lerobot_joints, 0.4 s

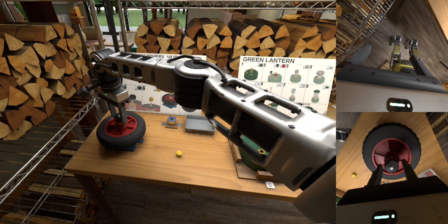R joints 90 -1 -91 36 -89 89 98, 590 -40 127, 0 0 -100, 88 48 0, 52. L joints 1 132 31 132 -39 81 -130, 257 225 311, 0 0 -100, 0 -100 0, 110. Torso joints 406. Base. Head -24 37. Camera 119 -35 474, 73 -32 -60, -40 -91 0
{"right_j1.pos": 89.9, "right_j2.pos": -1.2, "right_j3.pos": -91.3, "right_j4.pos": 35.7, "right_j5.pos": -89.2, "right_j6.pos": 89.2, "right_j7.pos": 98.2, "right_grip.pos": 47, "left_j1.pos": 1.2, "left_j2.pos": 132.1, "left_j3.pos": 31.3, "left_j4.pos": 132.2, "left_j5.pos": -39.0, "left_j6.pos": 81.3, "left_j7.pos": -130.1, "left_grip.pos": 100, "t1.pos": 406.4, "forward.pos": 0.0, "left.pos": 0.0, "turn_left.pos": 0.0, "pan.pos": -23.9, "tilt.pos": 37.1}

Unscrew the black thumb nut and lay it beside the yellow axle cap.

{"right_j1.pos": 89.9, "right_j2.pos": -1.0, "right_j3.pos": -91.4, "right_j4.pos": 36.1, "right_j5.pos": -89.1, "right_j6.pos": 88.9, "right_j7.pos": 150.1, "right_grip.pos": 11, "left_j1.pos": 1.2, "left_j2.pos": 132.1, "left_j3.pos": 31.2, "left_j4.pos": 132.1, "left_j5.pos": -39.1, "left_j6.pos": 81.3, "left_j7.pos": -130.2, "left_grip.pos": 100, "t1.pos": 406.4, "forward.pos": 0.1, "left.pos": 0.0, "turn_left.pos": 0.0, "pan.pos": -23.9, "tilt.pos": 37.1}
